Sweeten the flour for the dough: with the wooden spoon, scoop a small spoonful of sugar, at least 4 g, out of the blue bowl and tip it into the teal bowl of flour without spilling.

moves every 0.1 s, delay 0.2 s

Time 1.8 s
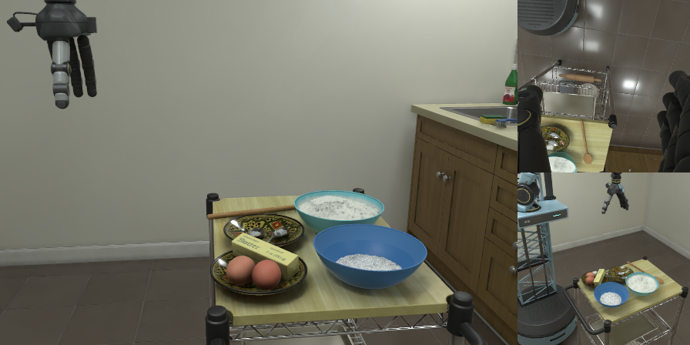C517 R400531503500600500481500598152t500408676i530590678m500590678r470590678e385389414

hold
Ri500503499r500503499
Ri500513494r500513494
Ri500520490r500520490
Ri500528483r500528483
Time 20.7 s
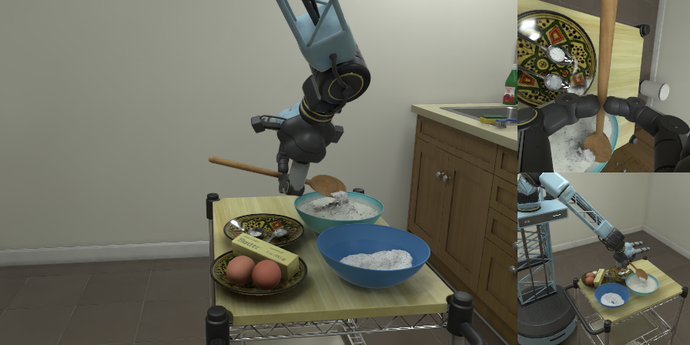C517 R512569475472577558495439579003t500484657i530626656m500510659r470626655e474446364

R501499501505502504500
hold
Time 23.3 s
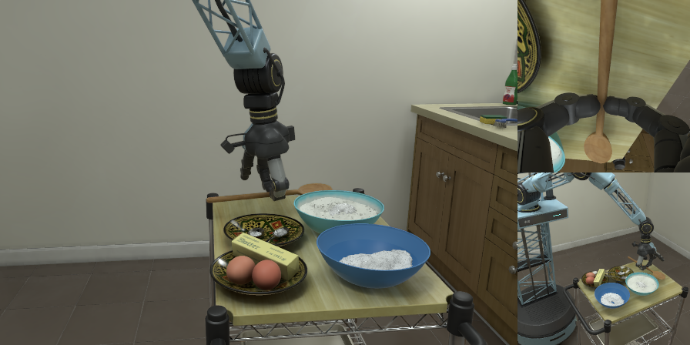C517 R507592508512599508470496595003t500484657i530626656m500510659r470626655e453448429

R500510499
hold
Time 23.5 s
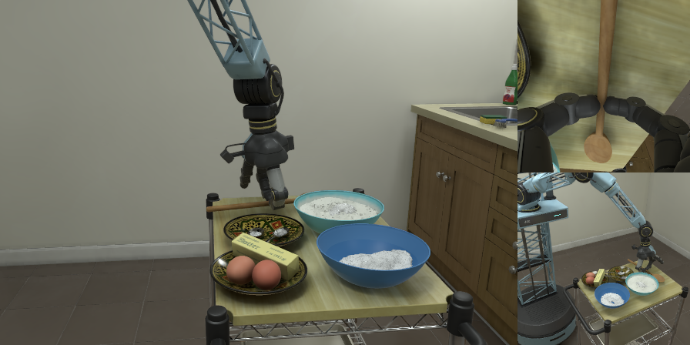C517 R507596509512599508469496595003t500484657i530626656m500510659r470626655e454450430

R500501500
hold
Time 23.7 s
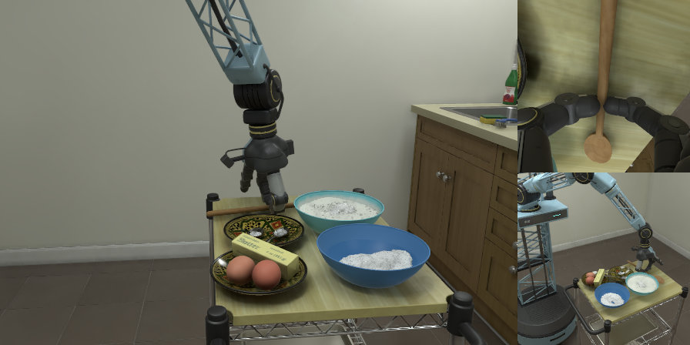C517 R507599508512599508470496595003t500484657i530626656m500510659r470626655e454451431

hold
Rt500509495m500485492
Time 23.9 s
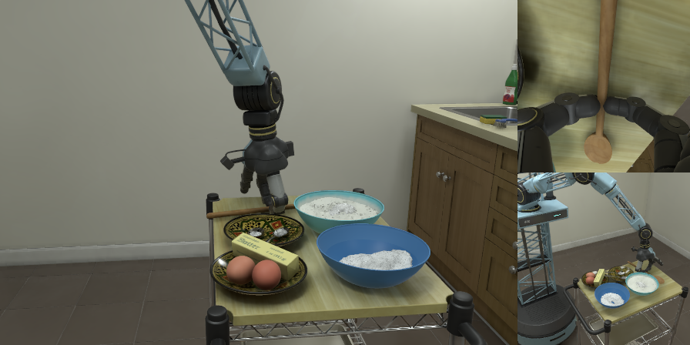C517 R507599508512599509470496595003t500484657i530626656m500510659r470626655e454452431

Rt500503498m500495497
Rt500499500m500499500
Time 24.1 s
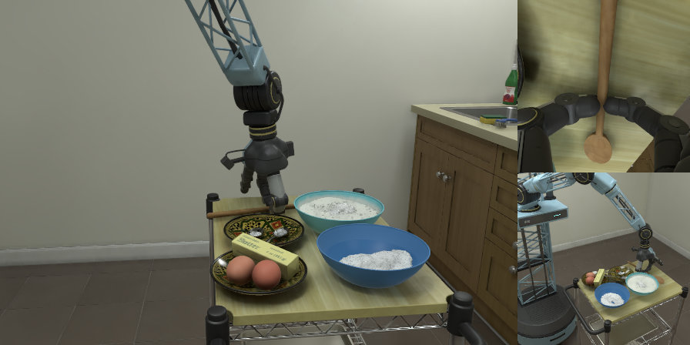C517 R507599508512599509470496595003t500484657i530626656m500510659r470626655e454452431

Rm500500499
Rt500499500m500500499
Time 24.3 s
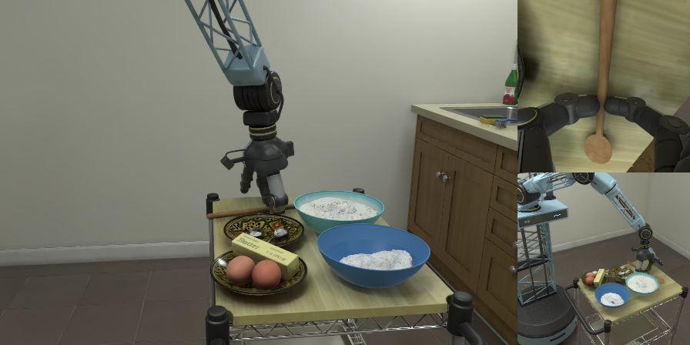C517 R507599508512599509470496595004t500483657i530626656m500510660r470626655e454452431

Rm500501499
Rt500497500m500502500
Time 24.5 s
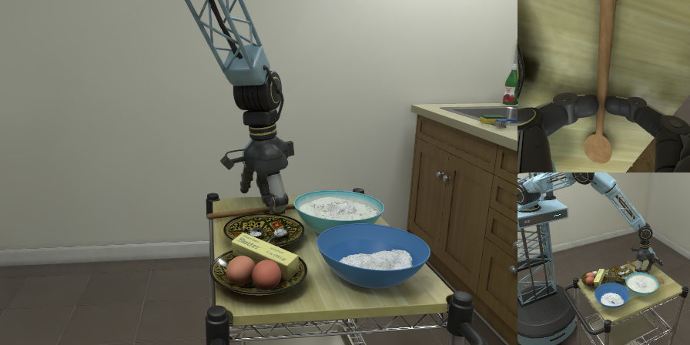C517 R507599508512599509470496595006t500482657i530626656m500511660r470626655e454452431

Rt500492501m500509500
Rt500488502m500512500r500499501
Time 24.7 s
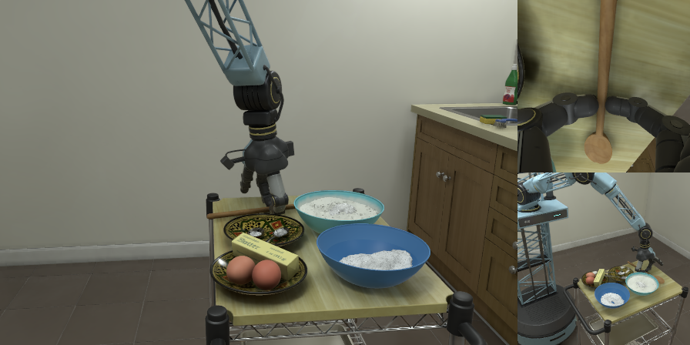C517 R507599508512599509470496595007t500482657i530626656m500512660r470626655e454452431

Rt500493500m500509500
Rt500498500i500499501m500504500
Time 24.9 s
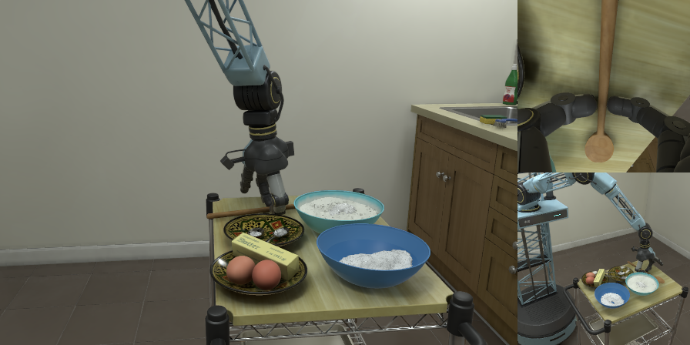C517 R507599508512599509470496595015t500478658i530626656m500516660r470626655e454452431

Rr500499501
Rt500502500
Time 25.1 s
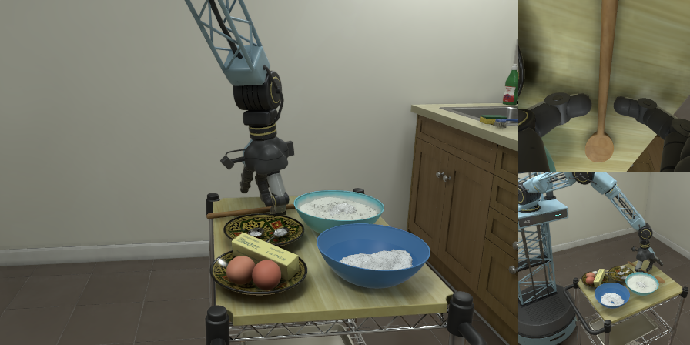C517 R507599508512599509470496595026t500473658i530626656m500523660r470626656e454452431

R500496500
R500490500
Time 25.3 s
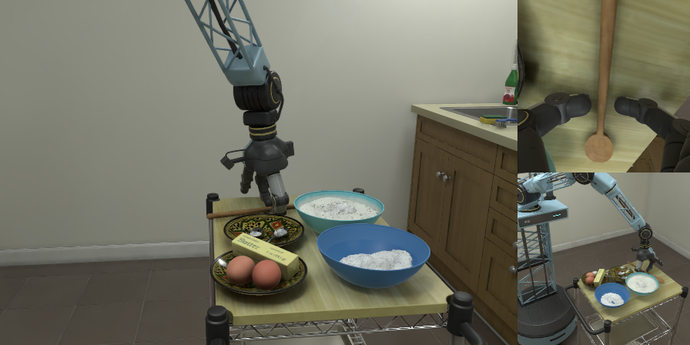C517 R507599508512599509470496595026t500474658i530625657m500523660r470625656e454452431

R500479500
R500471499499500500500
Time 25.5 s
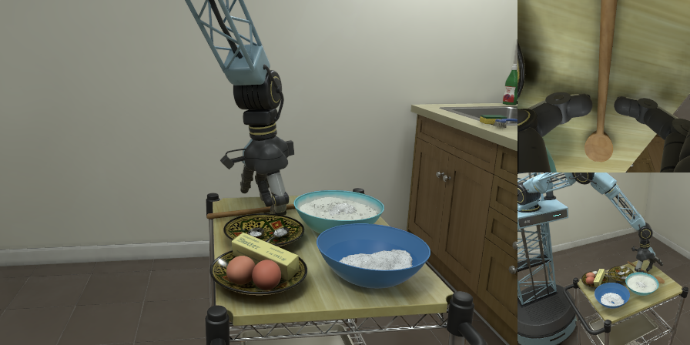C517 R507598508512599509470496595025t500475658i530625657m500523660r470625657e454451431

R500461500498500500500
R500456500497501500500
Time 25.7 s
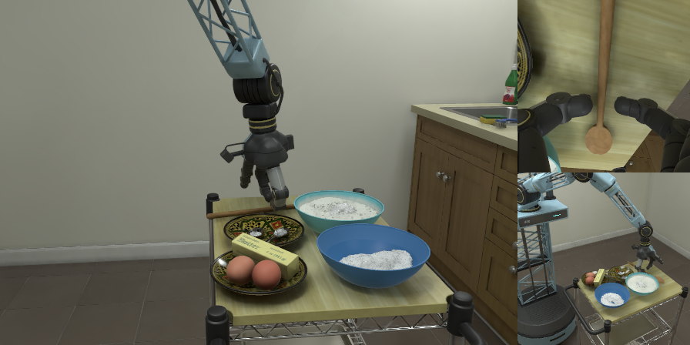C517 R507594508512599509469496595025t500475658i530625657m500523660r470625657e453449430

R500456500497501499500
R500462500
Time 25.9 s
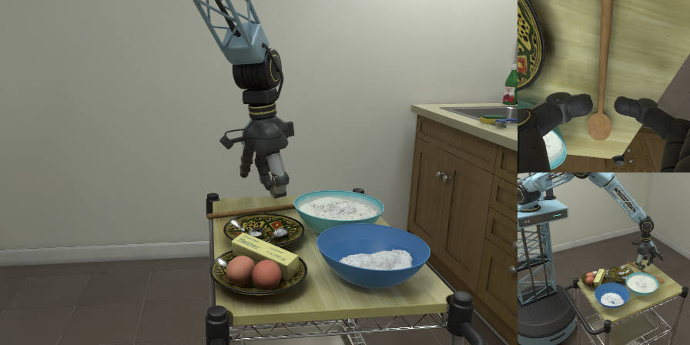C517 R507586508512599507469497595025t500475658i530625657m500523660r470625657e452445428

R500473500
R501483500499500500500
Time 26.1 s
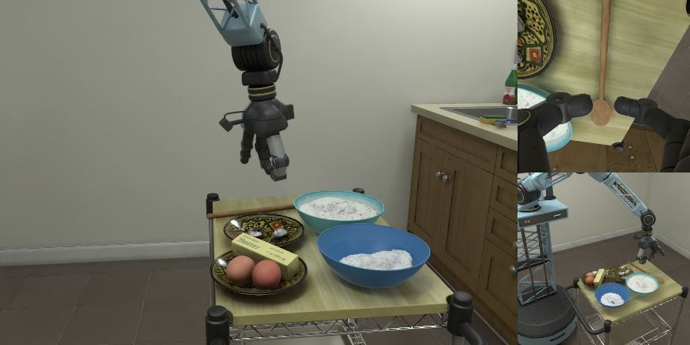C517 R507577508513599505470499595025t500475658i530625657m500523660r470625657e449439427

R500492500
hold
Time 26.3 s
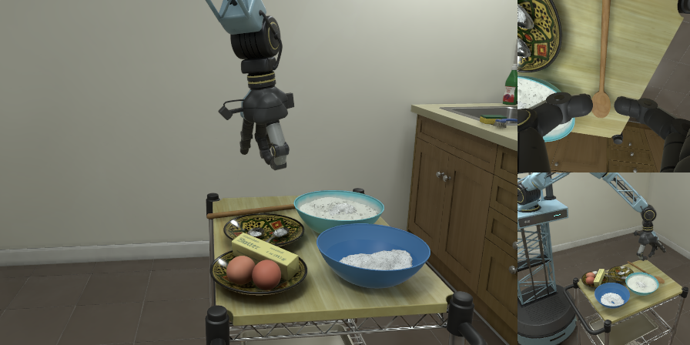C517 R507572508513599505470499595025t500475658i530625657m500523660r470625657e448436426

R500500500
hold
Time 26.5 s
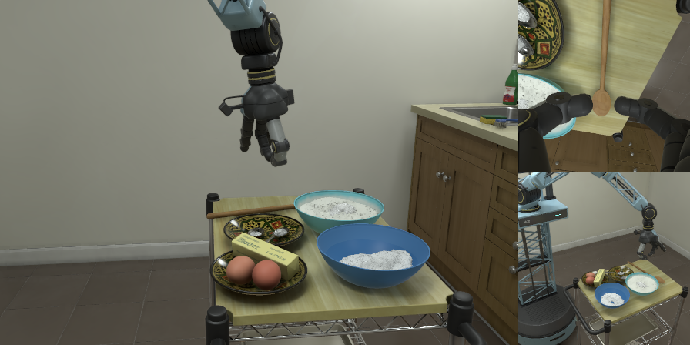C517 R507570508514599504470500595025t500475658i530625657m500523660r470625657e447435426

hold
hold
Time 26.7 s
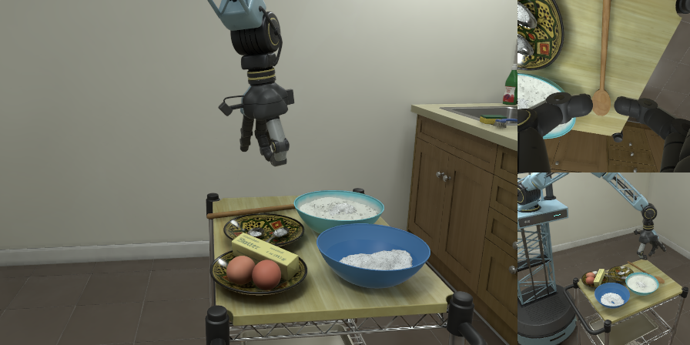C517 R507570508514599504470500595025t500475658i530625657m500523660r470625657e447435426

hold
hold
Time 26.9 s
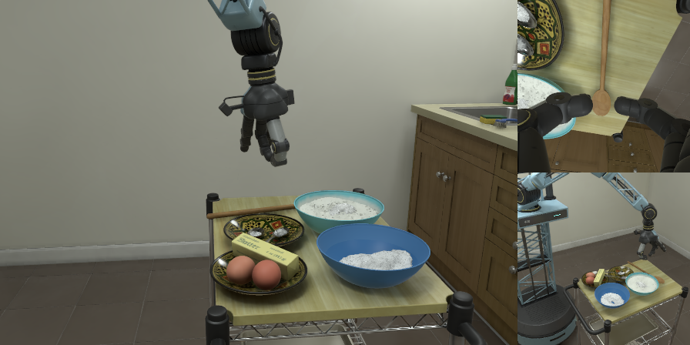C517 R507571508514599504470500595025t500475658i530625657m500523660r470625657e447435426

hold
hold
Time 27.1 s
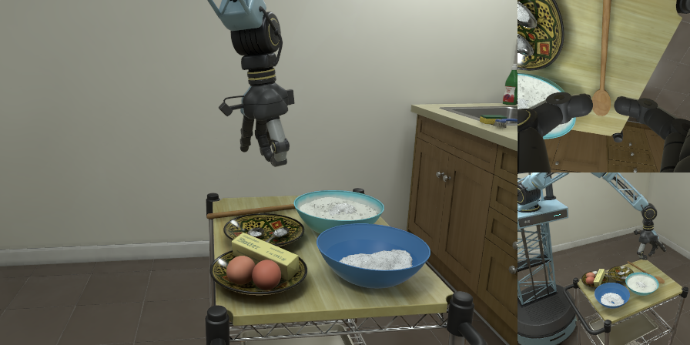C517 R507571508514599504470500595025t500475658i530625657m500523660r470625657e447435426

hold
hold
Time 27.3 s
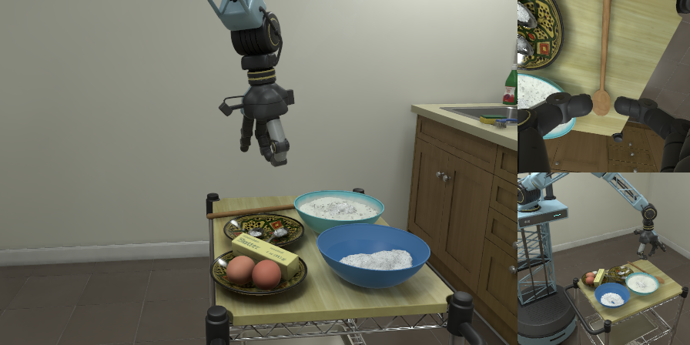C517 R507571508514599504470500595025t500475658i530625657m500523660r470625657e447435426

hold
hold
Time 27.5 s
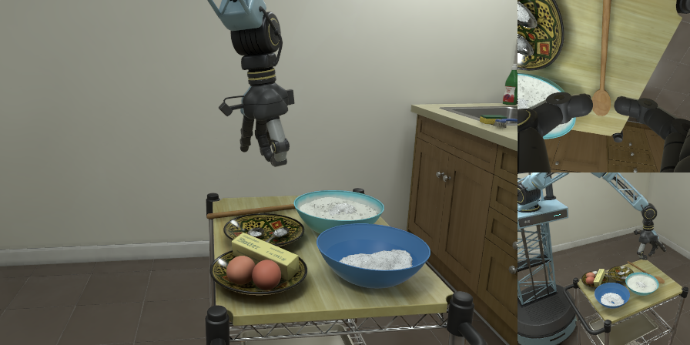C517 R507571508514599504470500595025t500475658i530625657m500523660r470625657e447435426

done
